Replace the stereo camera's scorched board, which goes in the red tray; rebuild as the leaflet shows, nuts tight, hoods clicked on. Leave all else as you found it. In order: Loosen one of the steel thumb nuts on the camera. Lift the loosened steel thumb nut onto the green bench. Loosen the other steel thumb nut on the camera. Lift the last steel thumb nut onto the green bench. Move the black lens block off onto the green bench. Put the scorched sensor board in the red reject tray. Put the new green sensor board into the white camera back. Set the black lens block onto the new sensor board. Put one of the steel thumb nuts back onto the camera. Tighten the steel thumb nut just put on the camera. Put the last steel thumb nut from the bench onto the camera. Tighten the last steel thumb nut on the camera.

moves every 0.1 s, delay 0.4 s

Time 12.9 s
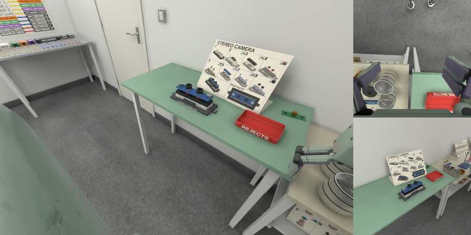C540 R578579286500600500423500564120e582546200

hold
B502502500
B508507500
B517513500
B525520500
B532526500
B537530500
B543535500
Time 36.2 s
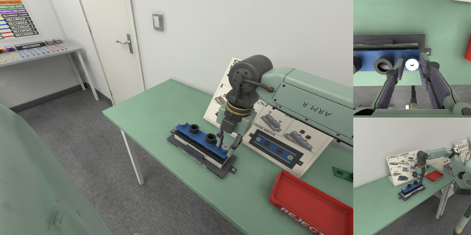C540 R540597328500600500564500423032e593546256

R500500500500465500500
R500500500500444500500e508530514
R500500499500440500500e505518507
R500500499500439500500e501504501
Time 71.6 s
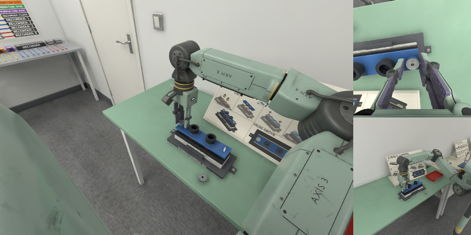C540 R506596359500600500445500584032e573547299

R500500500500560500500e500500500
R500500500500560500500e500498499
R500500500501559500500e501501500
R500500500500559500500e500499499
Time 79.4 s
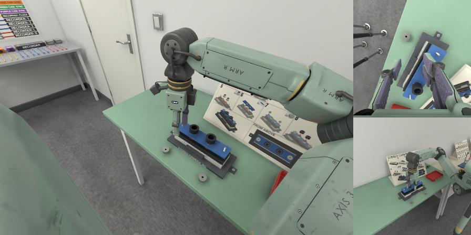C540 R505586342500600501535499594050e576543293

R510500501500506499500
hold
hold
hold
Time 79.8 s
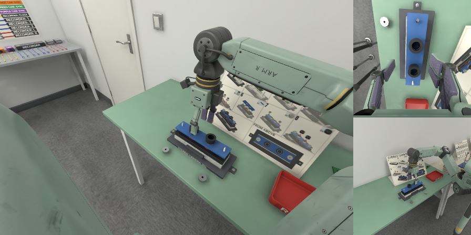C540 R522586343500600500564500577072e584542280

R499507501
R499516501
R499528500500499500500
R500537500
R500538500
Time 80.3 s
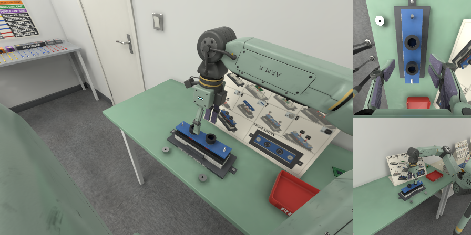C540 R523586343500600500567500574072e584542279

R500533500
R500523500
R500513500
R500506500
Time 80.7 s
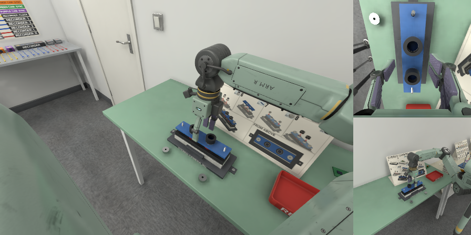C540 R523597344500600500566500575072e586546280

hold
hold
R500500500500500500474
hold
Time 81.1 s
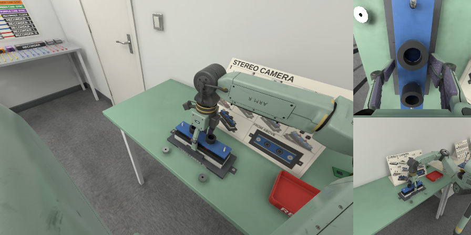C540 R523608344500600500566500575072e588551281

hold
hold
hold
hold
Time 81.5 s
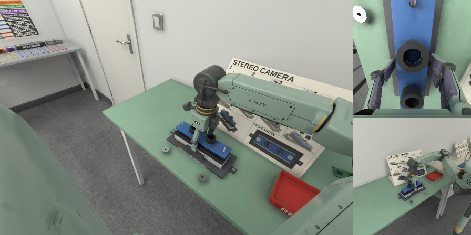C540 R523609344500600500566500575070e588551281

hold
hold
hold
hold
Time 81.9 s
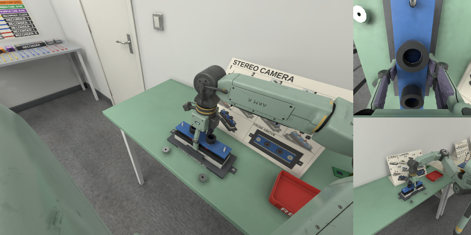C540 R523609344500600500566500575054e588551281

R499495500
R499489500
R500481500
R500476500
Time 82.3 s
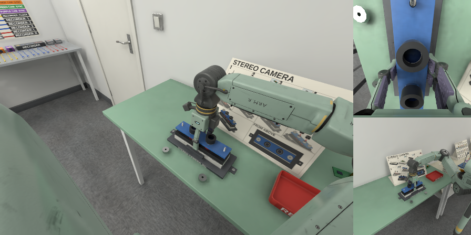C540 R523609344500600500566500575054e588551281

R500474500
R500473500
R499472500
R497474502
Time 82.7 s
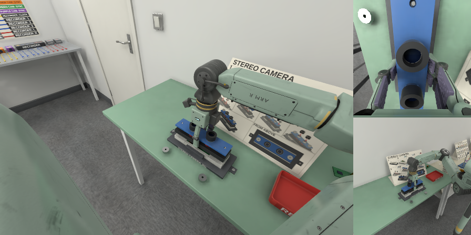C540 R523603344500600500566500575054e587549280

R492480508
R485485514e488496518
R477492520e486509532
R469497527e480510539
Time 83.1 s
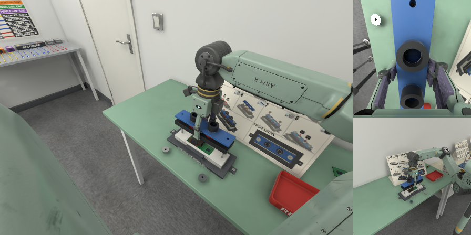C540 R523592344500600500566500575054e585545280

R464500531
R463500532
R463499532
R462500533
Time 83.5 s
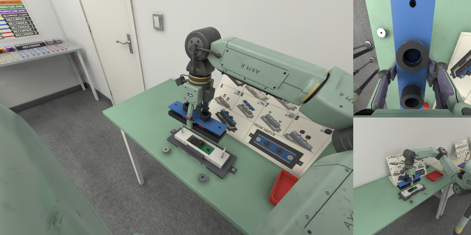C540 R515587351500600499566500575054e580544288

R461500534
R462499534
R462499534
R463500532
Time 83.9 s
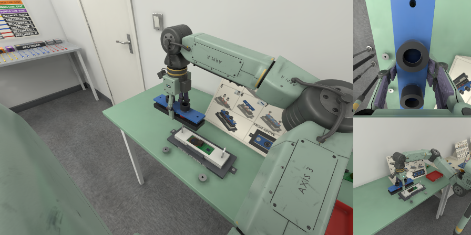C540 R497588367501600499566500575054e562544308

R464502531
R466505530
R474513524
R482521517
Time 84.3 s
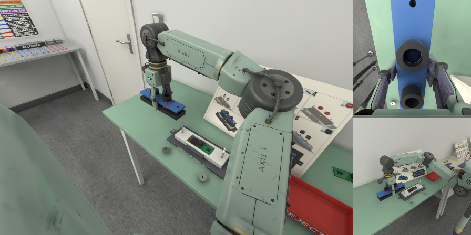C540 R482588380500600499566501575054e548545318

R490531510
R495538506
R499537502
R501531500
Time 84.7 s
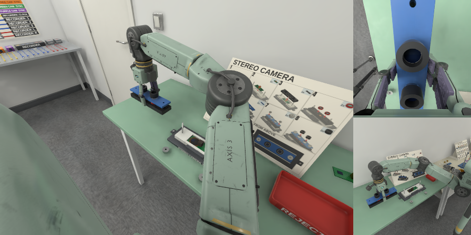C540 R469593391501600499566500575054e530549326

R501522499
R500514500
R500507500
R500505499
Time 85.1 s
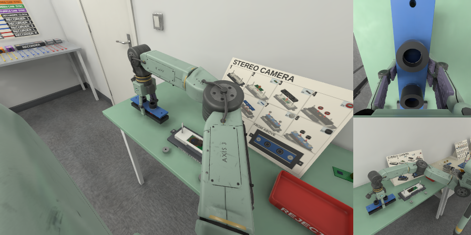C540 R467609393500600500566500575054e529556329

hold
R500500500
hold
hold
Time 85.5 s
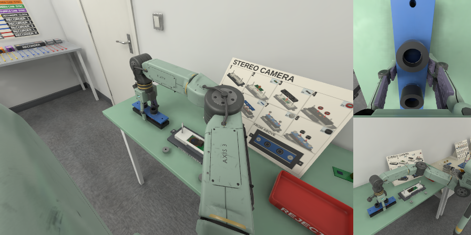C540 R467616393500600500566500575054e530560329

R500498500
hold
hold
hold
R500500500500500500518
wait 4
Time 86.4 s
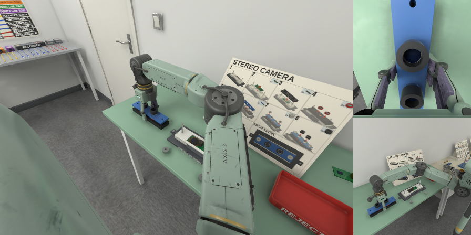C540 R467616393500600500566500575054e530560329

hold
hold
hold
R500493499
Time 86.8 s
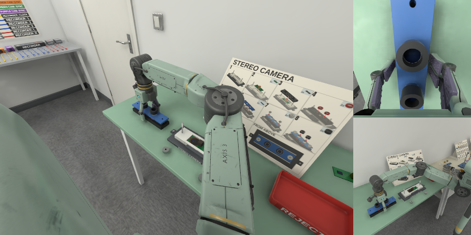C540 R467616393500600500566500575072e530560330

R500483499
R500466500
R501454499
R506453494
R513458488
R525473479
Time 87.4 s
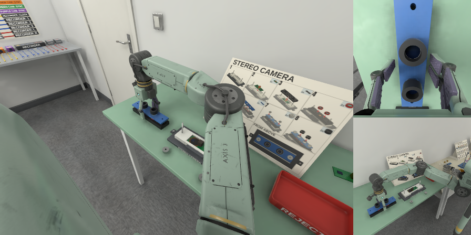C540 R467611393500600500566500575072e530559329

R535486470500500500460
R541495465
R542499464
R542501463
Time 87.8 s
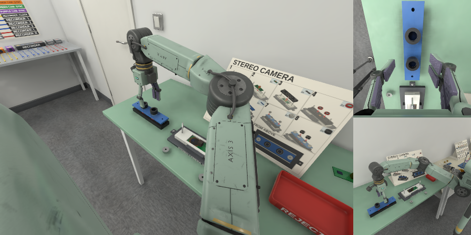C540 R471592389500600500566500575072e531550326

R541501463
R542501463
R542501463
R542501464
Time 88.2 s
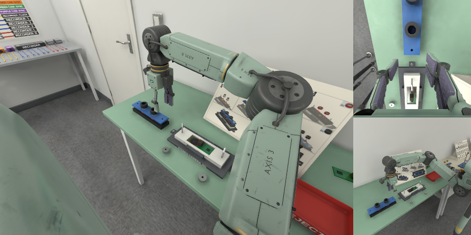C540 R488590375500600501566499575054e551545316

R541500464
R539500466
R533501471
R522505481499501500500
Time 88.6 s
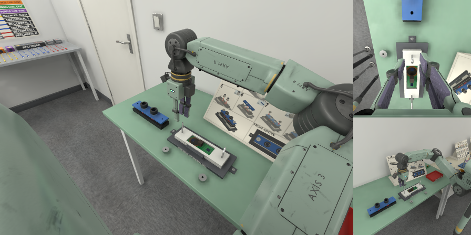C540 R506590359500600501566499575032e570544301

R511507490
R504505497499500500500
R501502499
hold
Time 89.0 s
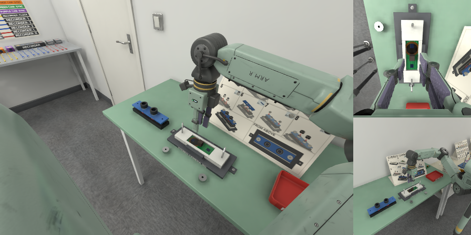C540 R521590345500600501567499575032e584546284

hold
hold
hold
hold
R501500501
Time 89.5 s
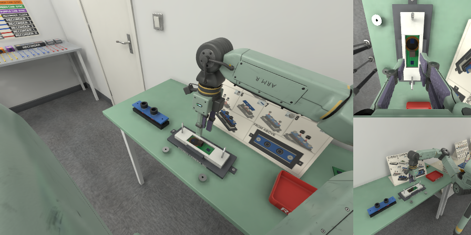C540 R523592343500600500567500574032e586548281

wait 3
R499505500
R499511500
R500521500
R500529500
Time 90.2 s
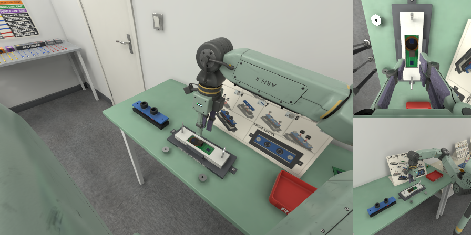C540 R523592344500600500567500574032e586548281

R500529500
R500524500
R500516500
R500509500
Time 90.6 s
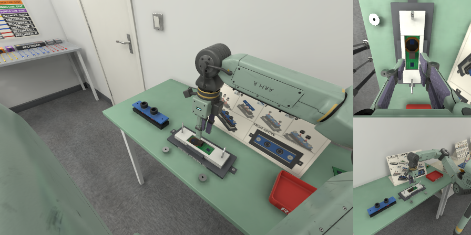C540 R523596344500600500567500574032e587550281

R500504500
hold
R500500500
R500500500500500500480
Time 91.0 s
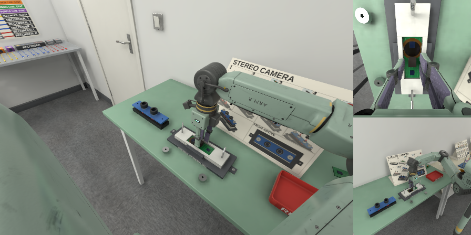C540 R523607344500600500567500574032e588554282

hold
hold
hold
hold
hold
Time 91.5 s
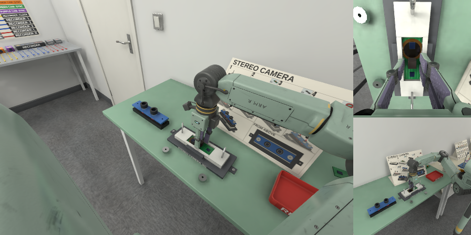C540 R523608344500600500567500574032e588555282

hold
hold
hold
hold
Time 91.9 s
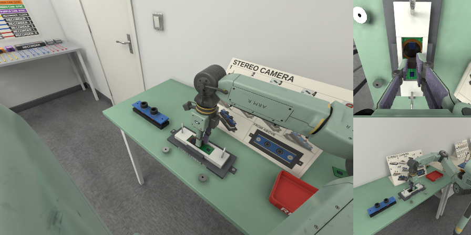C540 R523608344500600500567500574017e588555282

R500493500
R500485500
R500472500
R501462499
R505460496
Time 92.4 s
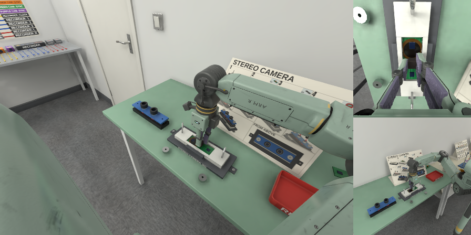C540 R523608344500600500567500574016e588555282

R511464492
R524477483e510500477
R536491475
R542499470
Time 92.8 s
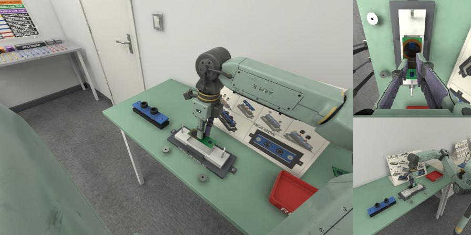C540 R523595343500600500567500574016e587550281

R544500467
R544500468e510500445
R545500468e506499444
R545500467e502500445
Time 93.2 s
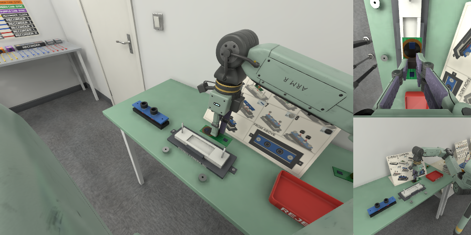C540 R535586335500600501567500574016e591549271

R546501467e498500446
R544500468e493496447
R544500468e490497451
R545500467e490502455
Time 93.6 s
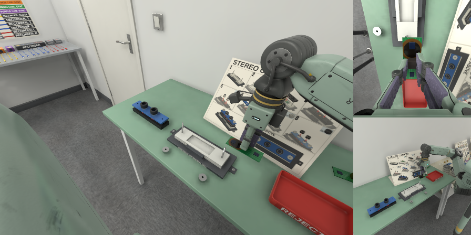C540 R555586321500600501567500574016e596551248

R544500468e487498459
R543502469e487500464
R538506473e487499470
R526519482e489499477
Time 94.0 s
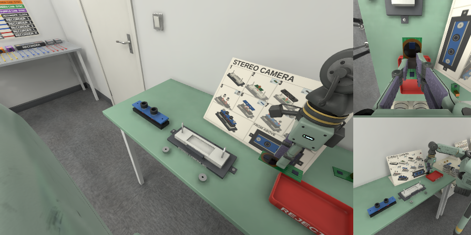C540 R576586305500600501567500574016e593552220

R515529490e495505485
R506529496
R501522499
R499511500
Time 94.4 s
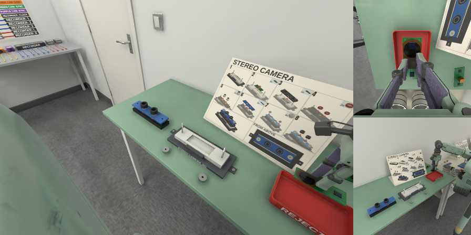C540 R591589294500600500567500574016e588552208

hold
R500500500
hold
R500501500
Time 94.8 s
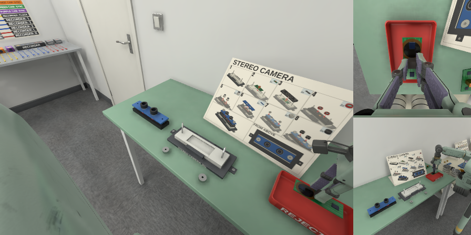C540 R594600292500600500567500574016e587555204

R501507499
R502516498500499500500
R502524498
R500527499
R500521499
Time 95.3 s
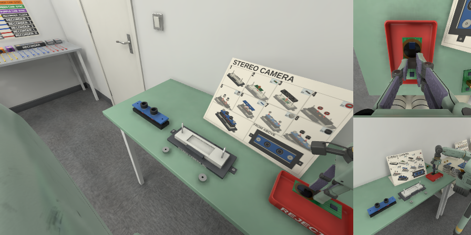C540 R594600292500600500567500574016e588556204

R500513500
R500505500
hold
hold
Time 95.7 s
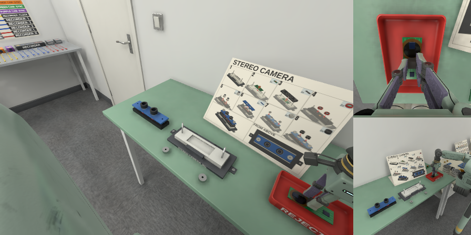C540 R594611292500600500566500575016e588560202

R500500500500500500518
hold
hold
hold
hold
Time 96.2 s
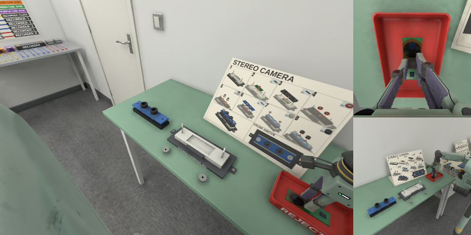C540 R594613292500600500566500575016e589562202

hold
hold
hold
R500492500
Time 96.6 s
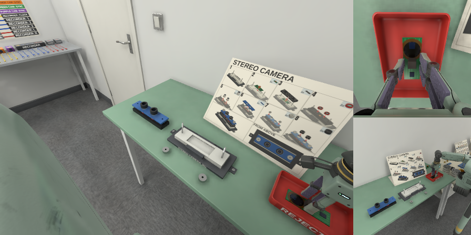C540 R594613292500600500566500575035e589562202

R500481500500499500500
R500466500500498500500
R501455499500497500500
R506455494500497500500
R513462489500497500500
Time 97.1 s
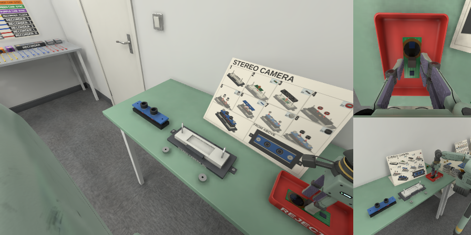C540 R594610291500600500566500575035e588561202

R525478484499497500500
R535491484499497501500e494493494
R544499496500497501500e498488505
R550500510500497499500e507492520
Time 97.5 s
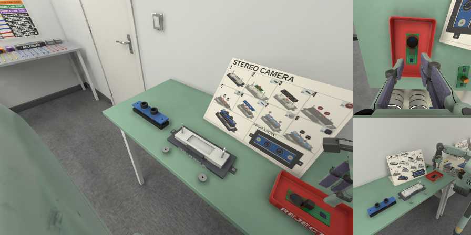C540 R596592290500600501563499578034e587554203

R548501524500497499500
R546501532500497499500
R543501536500497499500
R541501537500496499500
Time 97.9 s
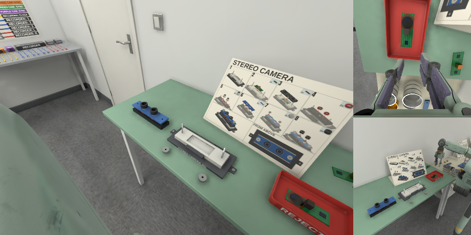C540 R612588287499600500559500581035e585551202

R541501537500496499500
R540504536500497498500
R530514528500497498500
R519524519
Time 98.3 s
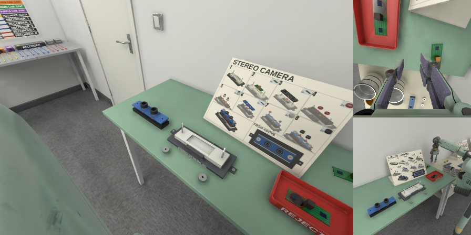C540 R632588300499600500555501583034e592551219

R510526510500498498500
R504522504
R501512501501499499500
R500504500
